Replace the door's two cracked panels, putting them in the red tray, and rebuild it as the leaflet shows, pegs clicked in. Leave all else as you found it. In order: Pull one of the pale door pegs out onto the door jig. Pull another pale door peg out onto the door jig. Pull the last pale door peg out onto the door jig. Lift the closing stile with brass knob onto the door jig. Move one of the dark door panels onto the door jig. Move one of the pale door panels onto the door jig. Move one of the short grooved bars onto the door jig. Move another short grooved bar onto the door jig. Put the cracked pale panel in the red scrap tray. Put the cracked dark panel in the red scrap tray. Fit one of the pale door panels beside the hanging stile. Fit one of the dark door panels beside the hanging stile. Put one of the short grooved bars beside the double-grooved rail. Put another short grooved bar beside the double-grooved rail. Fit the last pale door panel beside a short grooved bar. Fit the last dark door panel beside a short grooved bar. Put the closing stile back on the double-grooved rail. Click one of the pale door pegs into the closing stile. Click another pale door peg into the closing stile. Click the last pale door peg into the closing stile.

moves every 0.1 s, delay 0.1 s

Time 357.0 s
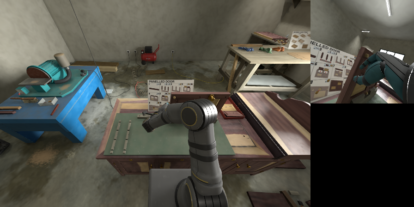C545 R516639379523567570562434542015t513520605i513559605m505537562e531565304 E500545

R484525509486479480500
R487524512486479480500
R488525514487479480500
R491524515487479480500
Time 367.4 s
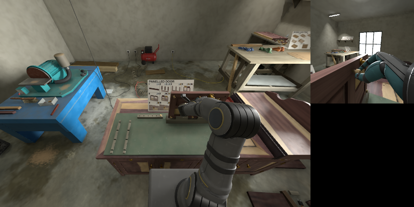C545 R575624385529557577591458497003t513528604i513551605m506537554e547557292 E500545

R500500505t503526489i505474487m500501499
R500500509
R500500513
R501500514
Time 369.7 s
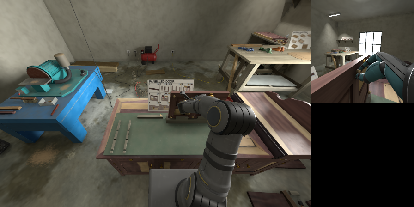C545 R576624390529557577591458497004t510528605i513551606m506538553e548559295 E500545

Rt501499500i500502500
Rt501498500i500503500
Rt502492500i500509500m500499504
Ri499510500
Rt503493500i499510500m500500505
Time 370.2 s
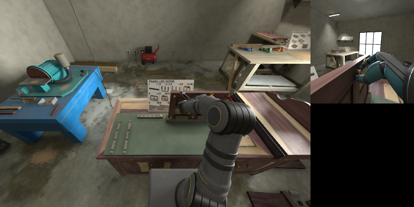C545 R576624390529557577591458497010t510523604i513556605m506537554e548559295 E500545

Rt503494500i499504500m500500505
R500501499t504495500i500498500m500500505
R499501495t504496500
R499501490t504497500i500497500m500500502
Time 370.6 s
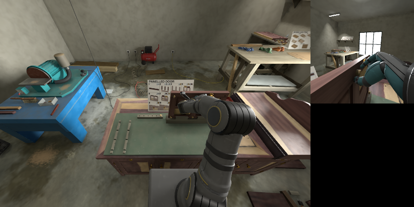C545 R576624390529557577591458497018t512519604i513561605m506537561e548559295 E500545

R500501484
R500501480t502500500
R500500478500499500500t501501501
R492504478498497498500t498503501
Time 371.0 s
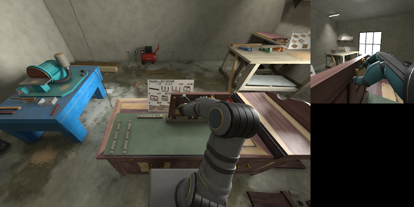C545 R575624384529557577591458497019t515517604i513559605m506537562e547557292 E500545

R478510479495493494500
R461515483492488490500
R448517490490485487500
R440517496489483484500
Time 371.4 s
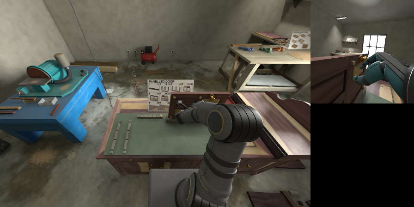C545 R566628377526560576587451509016t513519605i513559605m506537562e545555288 E500545

R436517501488482483500
R435517502488482482500
R434517503488482482500
R434517503488482482500
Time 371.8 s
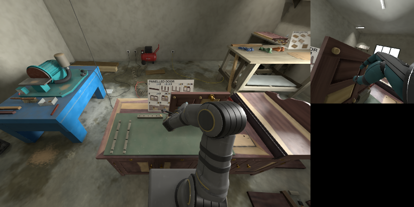C545 R543634376523565572570437535016t513520605i513559605m506537562e540557293 E500545

R435517503488482482500
R442518505488481482500e487513517
R452521508487480481500
R465523512487480481500
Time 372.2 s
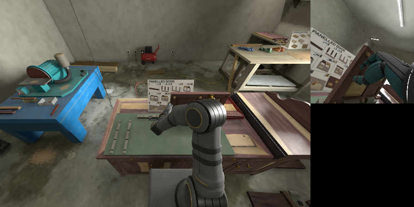C545 R520641378523570567544431558016t513520605i513559605m506537562e534562299 E500545

R475524514486479480500
R484525517486479480500
R491526518486479480500
R496527520486479480500
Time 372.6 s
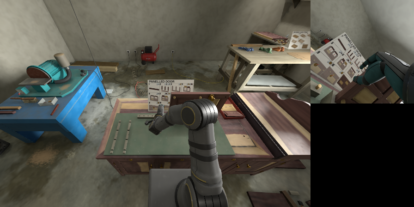C545 R511649382525575561514434574016t513520605i513559605m506537562e532566304 E500545

R499527520486479480500
R501527521486479480500
R502527521487480481500
R501527521487480481500
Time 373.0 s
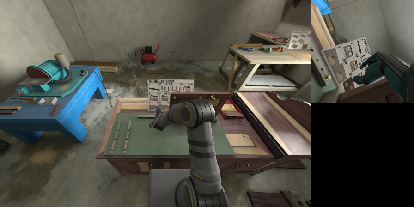C545 R510660390531578555474452584016t513520605i513559605m506537562e532569308 E500545

R501527520486480480500
R501527520486479480500
R501527520486479480500
R500527519488481482500
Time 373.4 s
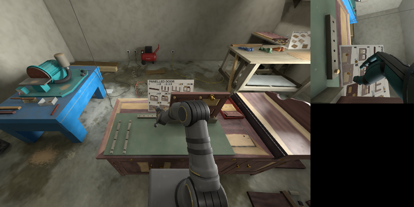C545 R510670397537578550444476579016t513520605i513559605m506537562e532574312 E500545

R499528516489483484500
R500528512492488488500
R500527507495493493500
R501521503498497497500
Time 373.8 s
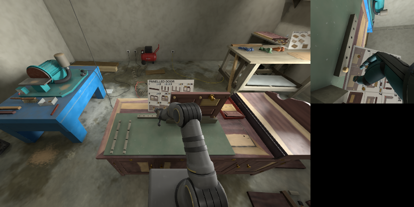C545 R510681402543577548427498568016t513520605i513559605m506537562e529582316 E500545

hold
hold
hold
hold
hold
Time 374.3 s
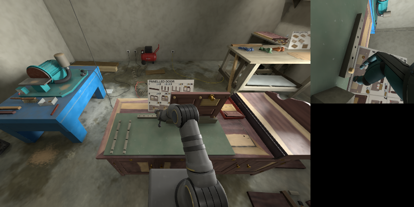C545 R510685403543577548426500567016t513520605i513559605m506537562e528586318 E500545

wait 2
R500505500
R500510500
R500514500e504512506
R500513500
R501508500
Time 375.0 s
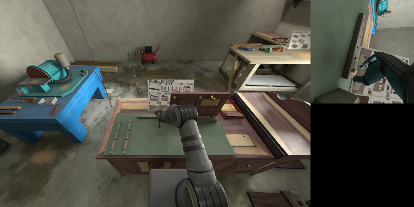C545 R510687403543577547426500567016t513520605i513559605m506537562e529588319 E500545

R501504500
hold
hold
hold
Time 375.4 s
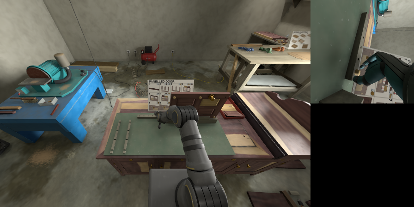C545 R510690403543577548426500567016t513520605i513559605m506537562e529590320 E500545

hold
Rt500504499i500497500
Rt500506499i500495500
Rt500506500i500495500
Ri501495500
Rt500503500i501495500
Rt500505500i501495500
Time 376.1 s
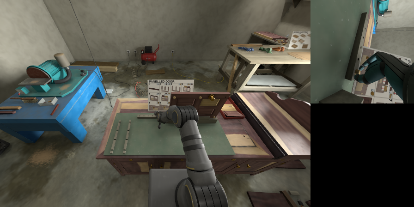C545 R510690403543577548426500567007t513525605i513554605m506537562e529590320 E500545

Rt500501500i500495500
Rt500502499i500498499
Rt500506498i500494498m500500499
Rt501511496i501491496m500500497
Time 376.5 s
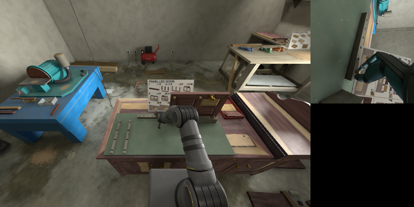C545 R510690403543577548426500567005t513526605i513550606m506537562e529590320 E500545

Rt501512497i502490497
Rt501511497m500500497
Rm500500497
hold
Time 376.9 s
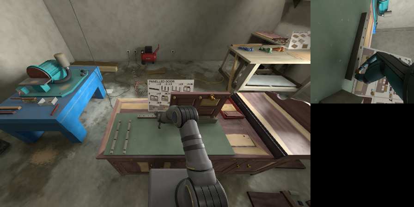C545 R510690403543577548426500567003t513528604i514550605m506537559e529590320 E500545

Ri501490496m500500497
hold
hold
R501487500t501509497i501491497m500500498
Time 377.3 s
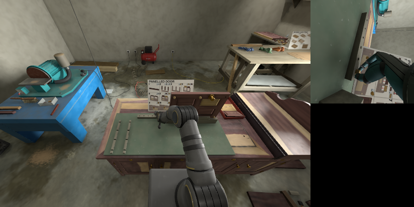C545 R510690403543577548426500567003t513527604i513550605m506537556e529590320 E500545

R501473499500500501500i501492498
R501461493503505505500t501508498i501493498m500501498
R501459486507510510500
R501460479511516516500t501507498
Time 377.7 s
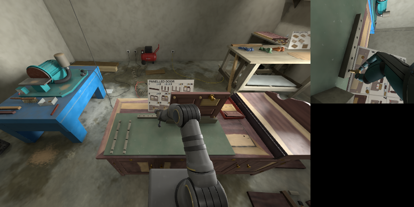C545 R510682402542577548427498568004t513528604i513550605m506537553e530584317 E500545

R502461476513519519500i501493498
R502462473514521521500
R502463473514522521500t501507498
R502463472514522522500
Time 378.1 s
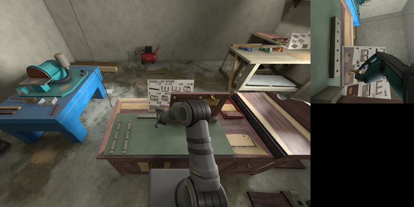C545 R510668394536578551446473580004t513527604i513550605m506538553e533573311 E500545

R502463473514522522500m500499501
R504464473514522522500
R507465474514522521500
R516467475514522521500
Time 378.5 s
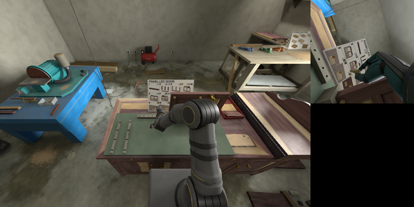C545 R510657385529578555475451583004t513527604i513550605m506538553e533565304 E500545

R526470478514522521500
R542476483513521520500e512488484
R556483489512519518500
R566489494511517516500
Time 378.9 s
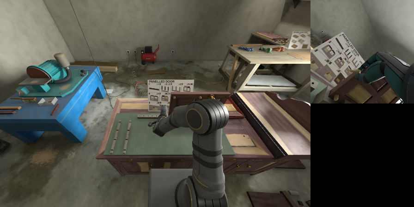C545 R518644376524575562516434574004t513527604i513550605m506537554e534560297 E500545

R571493497510515515500
R572495499509515514500
R573496499509514514500
R573496498509514513500
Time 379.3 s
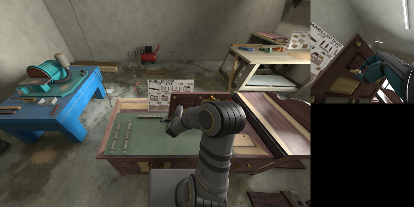C545 R542641375522571567542431559004t513527604i513550605m506537554e541557293 E500545

R573495498509514513500
R573495498509514513500
R573495498509514514500
R572496498509514514500
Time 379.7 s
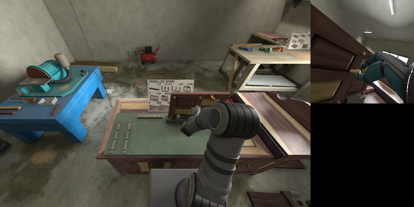C545 R568639374522567571563434542004t513527604i513550605m506537554e547557291 E500545

R572496498509514514500
R572495498509514513500
R571493498509514513500e522505497
R565486501508513513500
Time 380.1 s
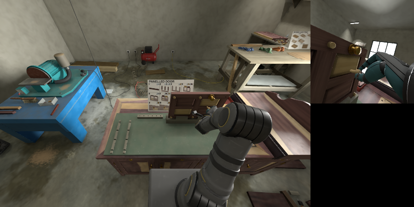C545 R591637373523563574577442526004t513527604i513550605m506537554e554558291 E500545

R556477504508512512500
R543469508506510509500
R532467511505508507500
R518476514503505504500
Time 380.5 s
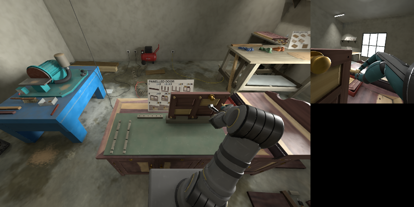C545 R614632374525559576588454507004t513527604i513550605m506537554e559558288 E500545

R509488515
R502497511
R500499506500500500500
hold
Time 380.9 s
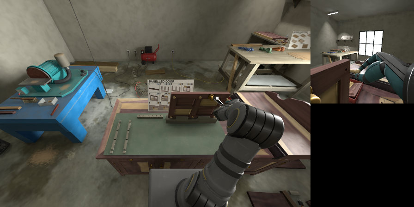C545 R621624379527558577591458500004t513527604i513550605m506537554e559559289 E500545

hold
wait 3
R499501503501502500500
R498501506502504500500
R497501510502504500500
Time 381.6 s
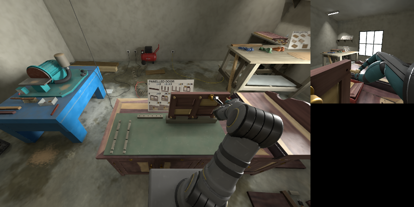C545 R620624380527558577591458500004t513527604i513550605m506537554e559559289 E500545

R498500511
R499499511
R500500510
R501500507
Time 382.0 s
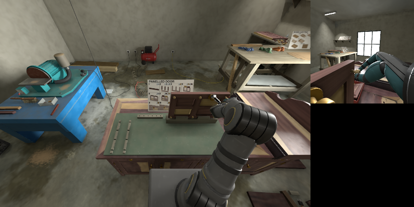C545 R620624383530556577591458496004t513527604i513550605m506537554e559560292 E500545

hold
hold
hold
hold
R500500501
